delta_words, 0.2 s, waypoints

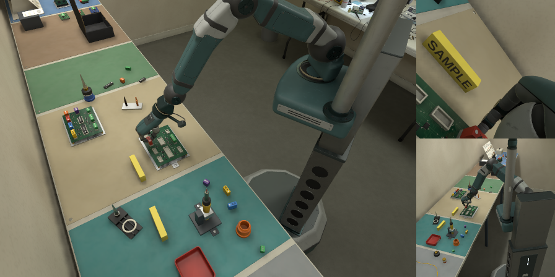R -221 801 704, -9 98 19, -90 0 -44, 0, tips 15 35 124, 16 57 125, 7 45 63. Base. Camera 849, 1 75 66, 100 -1 0

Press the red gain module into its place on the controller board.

R down 3 tipaway 0 close 1t505529486i506470484m500500500
